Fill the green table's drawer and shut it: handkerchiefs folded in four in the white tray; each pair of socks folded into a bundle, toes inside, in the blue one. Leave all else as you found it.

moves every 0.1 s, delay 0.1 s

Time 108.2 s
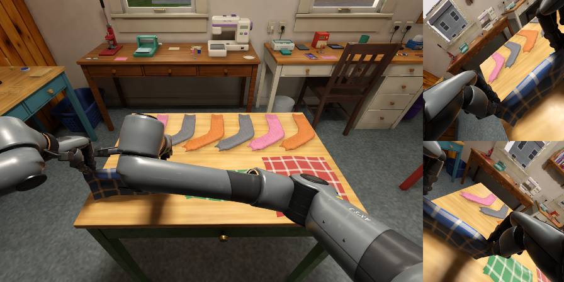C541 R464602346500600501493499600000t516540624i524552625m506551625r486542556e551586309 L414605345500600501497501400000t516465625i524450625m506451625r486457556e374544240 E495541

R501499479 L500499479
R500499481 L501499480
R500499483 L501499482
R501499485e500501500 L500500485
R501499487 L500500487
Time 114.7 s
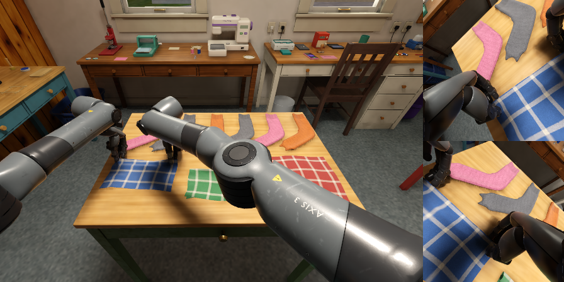C541 R464632382503591458494542591020t517528623i525565625m506566624r487541564e515561306 L413634384498591458497458409021t517472623i525435625m506434625r487459564e406570293 E495541

Ri500502500m500501500 Li500499500
hold
hold
R499492499e522491514 L500493498
R499485497e533484521 L500486496
R502482496 L500483494
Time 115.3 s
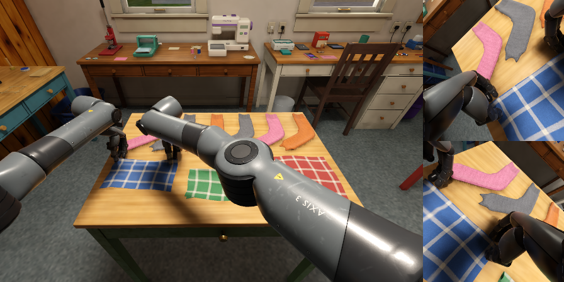C541 R463630382503591458494542591026t517526624i525568625m506568624r487540566e523558311 L413632384498591458496458409026t517474624i525432625m506432624r487460567e405569292 E495541

R501483493501500501500 L502484493
R500487492504500501500 L500489491504500499500
R500493490509500501500 L501495489509500499500
R500497487512499501500 L501498486512500499500
R500498485513499501500 L501499485513501499500
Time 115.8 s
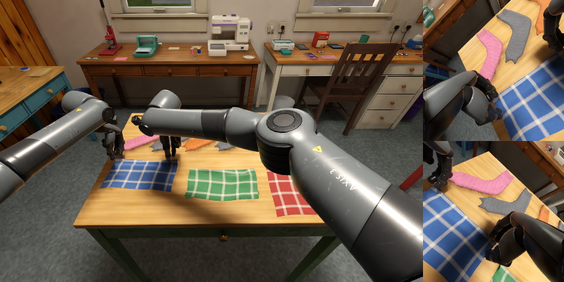C541 R464624378502594467494533594026t517526624i525568625m506568624r487540566e539550318 L414627380499594466496466406026t517474624i525432625m506432624r487460567e394570282 E495541

R499499483513500501500 L501500484513501499500
R498501483513500501500 L501501483513500499500
R498501483513500501500 L501501483514500499500
R498501482513500501500 L501502483514501499500
R498502481513499501500 L501502482513501499500
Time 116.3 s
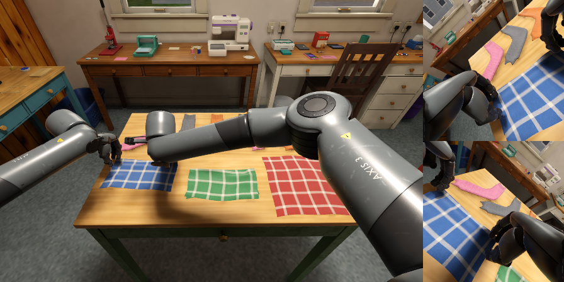C541 R463625370500600492493508599026t517526624i525568625m506568624r487540566e548546319 L414627372499600492495492400026t517474624i525432625m506432624r487460567e383572264 E495541

R498503481512499500500e501496500 L501503482513500499500
R497503482511500500500 L501504483512500499500
R496503483511500501500 L501504484511501499500
R497503485510500501500 L501503486509501499500
R499504486508500500500 L501504488508500499500
